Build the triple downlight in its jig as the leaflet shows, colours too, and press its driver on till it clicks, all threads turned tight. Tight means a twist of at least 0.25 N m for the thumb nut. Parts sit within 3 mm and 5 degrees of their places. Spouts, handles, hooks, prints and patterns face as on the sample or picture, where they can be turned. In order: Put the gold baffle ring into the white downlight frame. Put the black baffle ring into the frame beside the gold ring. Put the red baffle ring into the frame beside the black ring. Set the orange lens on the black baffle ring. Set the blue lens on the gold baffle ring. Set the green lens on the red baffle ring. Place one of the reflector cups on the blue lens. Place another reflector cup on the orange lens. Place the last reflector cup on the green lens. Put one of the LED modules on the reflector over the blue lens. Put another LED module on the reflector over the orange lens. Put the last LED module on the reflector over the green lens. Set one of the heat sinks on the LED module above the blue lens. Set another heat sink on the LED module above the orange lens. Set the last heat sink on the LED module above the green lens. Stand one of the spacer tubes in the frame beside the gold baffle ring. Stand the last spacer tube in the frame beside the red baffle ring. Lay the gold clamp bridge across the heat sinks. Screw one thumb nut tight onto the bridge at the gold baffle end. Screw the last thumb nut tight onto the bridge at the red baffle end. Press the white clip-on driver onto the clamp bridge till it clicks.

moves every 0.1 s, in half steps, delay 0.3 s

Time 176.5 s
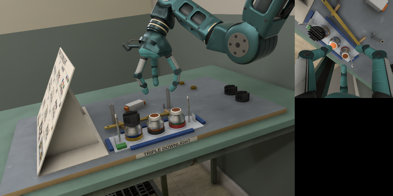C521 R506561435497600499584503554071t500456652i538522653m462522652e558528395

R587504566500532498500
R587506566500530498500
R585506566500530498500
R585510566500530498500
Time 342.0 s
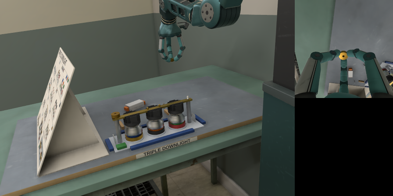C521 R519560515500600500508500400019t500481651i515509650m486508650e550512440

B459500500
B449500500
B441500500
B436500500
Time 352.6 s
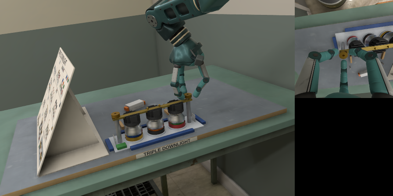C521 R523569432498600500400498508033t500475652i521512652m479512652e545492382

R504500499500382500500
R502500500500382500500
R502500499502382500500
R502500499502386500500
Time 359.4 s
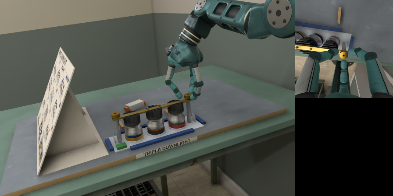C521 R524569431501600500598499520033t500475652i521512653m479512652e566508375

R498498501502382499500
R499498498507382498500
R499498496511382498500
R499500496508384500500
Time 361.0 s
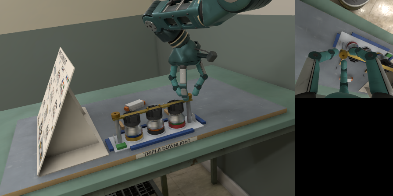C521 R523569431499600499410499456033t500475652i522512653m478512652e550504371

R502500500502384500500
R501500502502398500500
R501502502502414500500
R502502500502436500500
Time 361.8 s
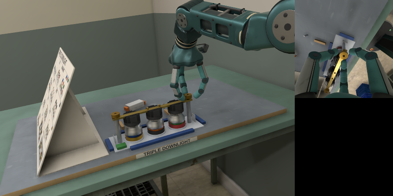C521 R524569431500600500529500404033t500475652i522512653m478512652e565516359

hold
R500500500500502500500t500505500i495497500m504498500
R500500500498504500500
R500500500498512500500t500505500i495497500m504498500
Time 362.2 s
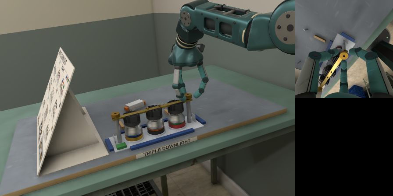C521 R523569431500600500536500407033t500475652i522512653m478512652e566516359

R500500500500522500500t500504500i496498499m504498500
R500500498500546500500t500502499i496498498m503498499
R500500498500570500500t500504498i493496496m506497497
R500500498500594500500t500503498i495497498m503498498
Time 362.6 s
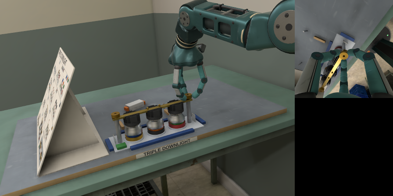C521 R523569431500600500528500404023t500480652i517510653m482510652e565516360

R498498500500610500500t500504499
R498498501500618498500i498499500
R498498501500618498500t500505498i497498499m504497498
R498500501500618500500t500505498m505497498
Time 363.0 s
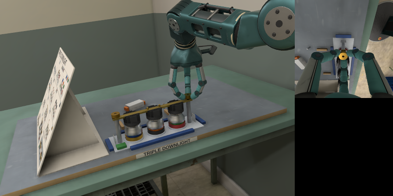C521 R524569431499600499466499406020t500480652i515508652m484509652e559512363

R498500501500618500500t500506498i495497498m505496498
R500498502500620502500t500506498i494496497m505496498
R500498500499618504500m505496498
R500498500500618508500m505496498
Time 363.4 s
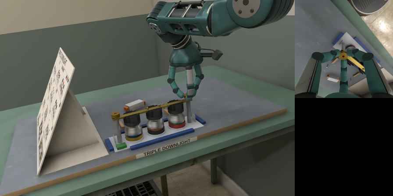C521 R523569431499600500407500464020t500481652i515509652m484509651e548501374

R502498500502618511500m505496498
R502498500504618509500t500505498i496497498m504496498
R502498499503618505500t500506497i495496497m505496497
R500498500501618502500m505495497
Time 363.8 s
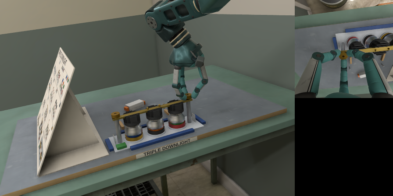C521 R523569431495600503412495546019t500481652i515508652m484509652e545487387

R500498500498618500500i494496497m505495497
R500498502492618500500t500505498i494496497m505495497
R501500502489620502500m505495497
R501500502491620504500m505495497
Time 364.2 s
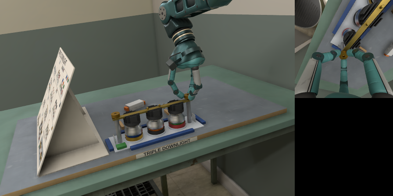C521 R523569431499600507476492597019t500482652i515509652m484509652e551487390

R502500500493618504500m505495498
R502500499497618503500i495496498m505495498
R501500496500618502500m504495498
R501500496500618500500m504495497
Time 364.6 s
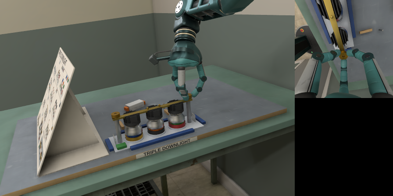C521 R524569432501600501558499582019t500481652i515509652m484509652e559496387

R501500496500618500500i494496497m504495497
R500500498500618500500i494496497m504495497
R500500498500616500500i494496497m504495498
R499500498502604500500m504495498
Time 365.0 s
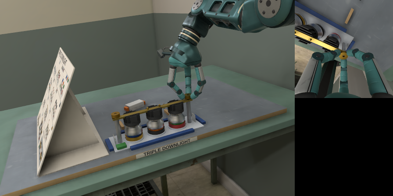C521 R524569431501600500599499511019t500481652i515509653m484509652e567510373

R498498500502588500500m504495497
R498498500502564500500m504495497
R498500500500544498500i494496497m504495497
R498500500500522498500i494496497m504495498
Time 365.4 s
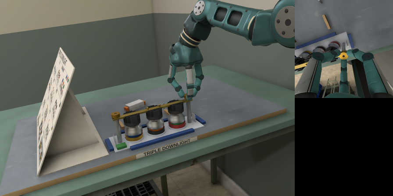C521 R524569431499600499580500440019t500481652i515509653m484509652e568515362

R498498500500508498500i494496497m504495498
Rt500506498i494495497m504495498
Ri494495497m504495498
Rt500504498i496497498m503496498
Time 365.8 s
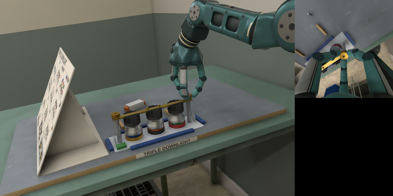C521 R524569431499600500566500425020t500481652i515509653m484509652e568516361

Rt500501499i498499499m501499499
R500500500500496498500t500499500i501500500m499500500
R500500500500486500500t500498500m499501500
R500498500500474500500t500498500i501501500m498501500
R502498499500450500500t500497500i502501500m498501500
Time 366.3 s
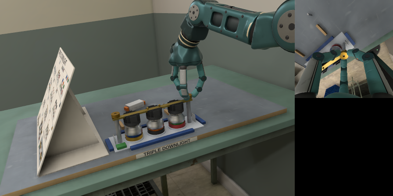C521 R524569431500600500566500425021t500481652i516509653m484509652e568516361

R502500500500428500500t500496500i505503499m496502500
R502500500500406500500
R501500502500392500500m497502500
R500500502500384500500t500499500i501501500
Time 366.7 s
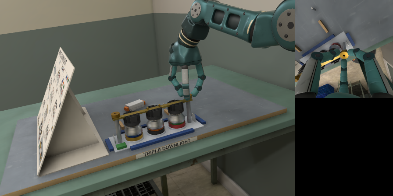C521 R524569431500600500584500446025t500478652i518510653m482510652e568515364

R500500502500382500500t500499500
R500498502500382500500
R500498502500382500500
R498498501500382500500
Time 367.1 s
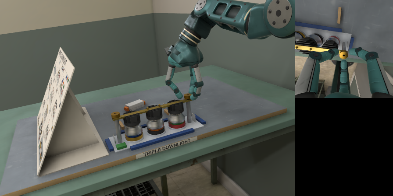C521 R524569431501600500598499520033t500476652i522513652m479512652e566507375

R498500500502382499500
R499498498507382498500
R499498496511382497500
R499498496509382498500
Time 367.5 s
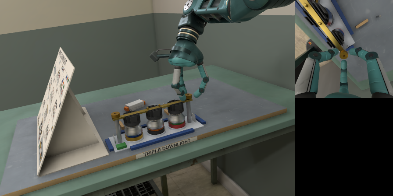C521 R524569432500600501550499587033t500475652i522513652m479512652e557492389

R500500498504382499500
R500500500500384500500
R500500500499382498500
R498500500497382495500
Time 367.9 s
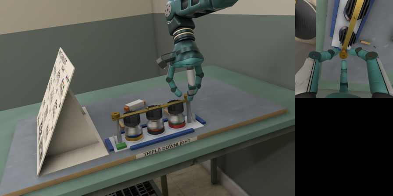C521 R524569431498600507468493594033t500475652i522513652m479512652e549486390

R499502498496382491500
R498502500498382489500
R500502498500382492500
R500500498501384496500
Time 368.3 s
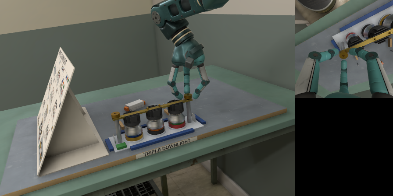C521 R523569431495600502408495538033t500475652i522513652m479512652e545490385

R502500499500382498500
R502500499500382498500
R503500497500382500500
R502500499502384500500
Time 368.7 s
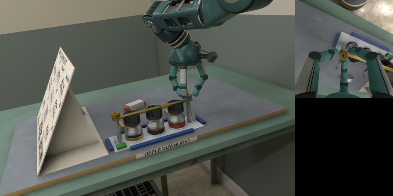C521 R523569431499600500410499456033t500475652i522513652m479512652e550504372

R502500500502386500500
R502500500502398500500
R501502502500412500500
R501502502500434500500
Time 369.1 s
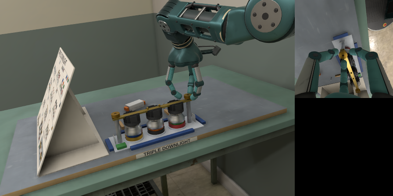C521 R523569431500600500473500404033t500475652i522513652m479512652e560514361

R501502502500456500500
R500502500500478500500
hold
R500500498
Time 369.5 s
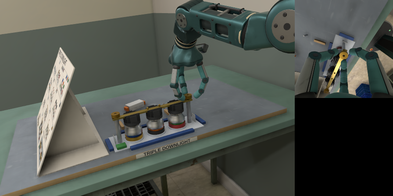C521 R523569431500600500529500404033t500475652i522513652m479512652e565516360

hold
Rt500502500i498499500m501499500
Rt500505500i496498500m503498500
R500500500500502500500
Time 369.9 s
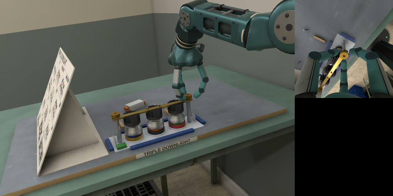C521 R523569431500600500535500406033t500475652i522513652m479512652e566516360

R500500500500510500500t500505500i496498500m503498500
R500500500500524500500t500504500i496498500m503498500
R500500500500548500500t500501500m503498500
R500500498500570500500t500502499i498499499m502499499
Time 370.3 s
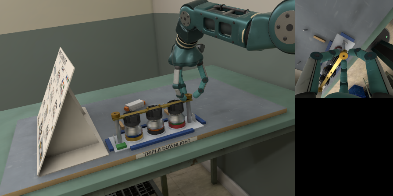C521 R524569431500600500534500406026t500479652i519511652m481511652e565516359

R499500498500594500500t500505498i494497497m505497498
R498500500500610500500t500506497i495497497
R498500500500616500500t500507497i495497498m505497498
R498498500500618500500
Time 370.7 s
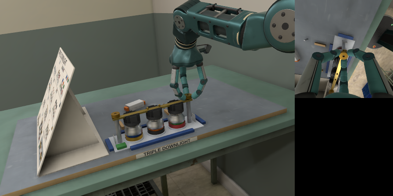C521 R524569431500600500495500400022t500480653i516509652m483510652e561514361

R498498501500618500500
R498498501500618500500m504497498
R500498500500618502500
R500498500499620504500
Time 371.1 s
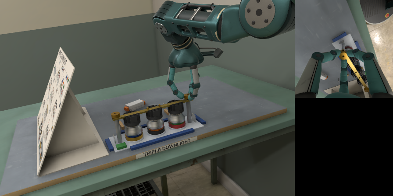C521 R523569431499600500423499436020t500481652i515509652m484509652e551505371

R500498500500618508500
R502496500502618511500
R502496499504618509500
R500496498503618505500
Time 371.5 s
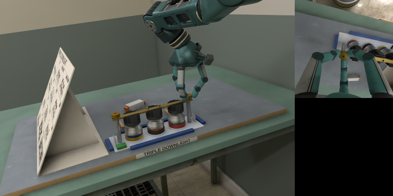C521 R523569431498600501401497516020t500481652i515509652m484509652e545490384

R500498500500618502500
R500498502496616499500i496496497m505496497
R500500502492618500500i495496497m505496497
R500500502489620502500i495496497m505496497
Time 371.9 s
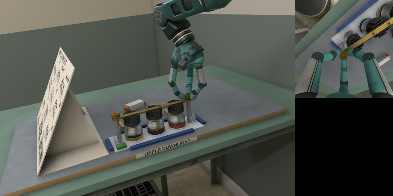C521 R523569431496600507447492585020t500482652i515509652m484509652e549487390

R502500500491618504500i496497498m504496498
R502500500493618502500i496497498m504496498
R502500499497618503500i496497498m504496498
R502500499500618502500i496496498m504496498
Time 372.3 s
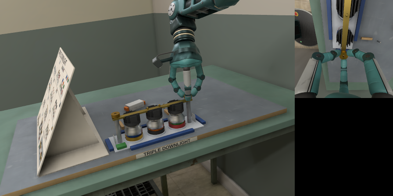C521 R523569432501600503529497596019t500482652i515509652m484509651e557492389

R501500496500618500500i496496498m504496498
R501500496500618500500i495496498m504496498
R500500498502618500500i495496498m504496498
R500500498502616500500i495496498m504496498
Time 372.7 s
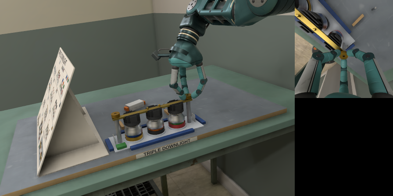C521 R524569432501600500591500541020t500482652i515509652m484509651e565507376

R500500498502604500500i496496498m504496498
R499500498502588500500i495496497m504496498
R498500500500564498500i495496497m504496498
R498500500500544498500i495496497m504496498
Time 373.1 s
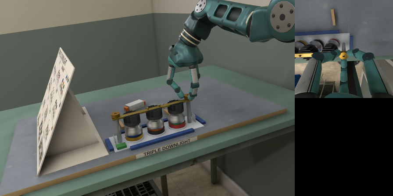C521 R524569431500600499592500460020t500482652i516509652m484509651e568515364

R500500500500524498500t500505498i495496497m504496498
Ri495496497m504496498
Ri495496497m504496498
Ri495496498m504496498
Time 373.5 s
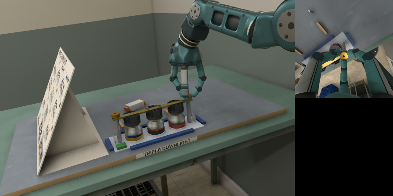C521 R524569431499600499567500426020t500482652i516509652m484509651e568516361

Rt500504498i496497498m503497498
R500498500500498500500t500501500i499499500m501499500
R500498500500496500500t500499500i501500500m499500500
R500498500500488500500t500499500i501501500m499501500
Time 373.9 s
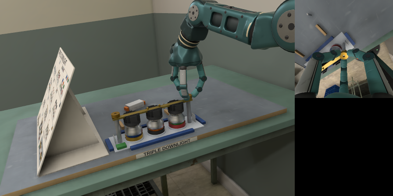C521 R524569431500600500566500425020t500482652i516509652m484509651e567516361

R500500498500474500500t500498500i502501500m498501500
R500500498500450500500t500497500m498501500
R502500500500428500500t500496500i503502500m497502500
R501498502500406500500
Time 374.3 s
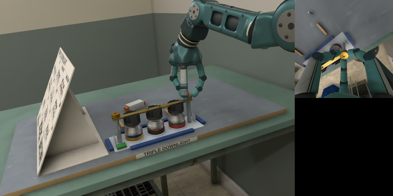C521 R523569431500600500573500432023t500480652i518510652m483510652e568516361

R501500502500392500500
R500500502500384500500t500499500m498501500
R500500502500382500500t500499500i501501500
R500498502500382502500m499501501
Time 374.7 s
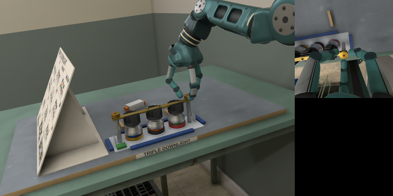C521 R524569431501600500599499488030t500476652i520512652m480511652e568512369

R500498502500382500500t500499500
R500498502500382498500
R498498500502382499500
R499498498507382498500
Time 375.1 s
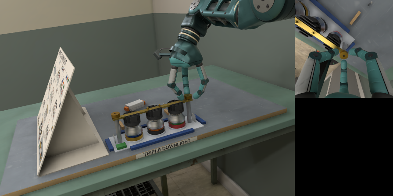C521 R524569431500600501575499567032t500475652i521512652m479512652e562501383

R499498496511382498500
R499498496508382500500
R500498498504382499500
R500500500502382499500
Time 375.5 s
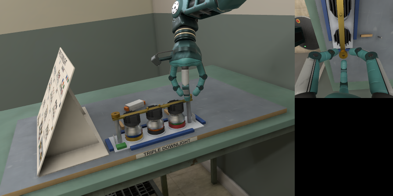C521 R524569432499600506499494600033t500475652i521512652m479512653e553488390

R500502500499384498500
R498502500496384493500
R498500500496382491500
R498500500498382489500
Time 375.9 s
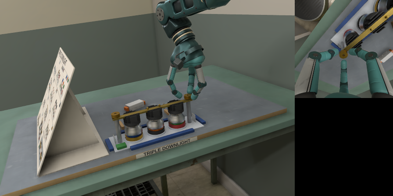C521 R524569431495600505425493566033t500475652i521512652m479512653e547487388

R500502498500382492500
R500500498501382496500
R503502497500382498500
R503500497500382500500
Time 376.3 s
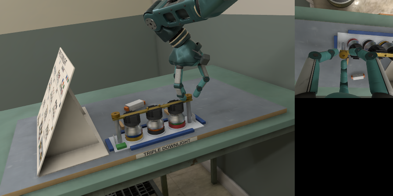C521 R523569431499600500401499487033t500475652i521512652m479512653e546496379

R502500499500382500500
R502500500502384500500
R502502500502386500500
R502500500502396500500
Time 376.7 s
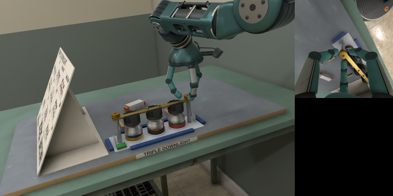C521 R523569431500600499445499417033t500475652i521512652m479512653e555510366

R502500500502412500500
R502502500500436500500
R500502502500456500500
R500502502500476500500
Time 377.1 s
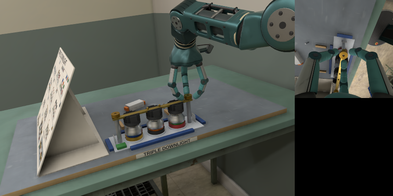C521 R523569431500600500515500401033t500475652i521512652m479512653e564515360

hold
hold
R500500498
hold
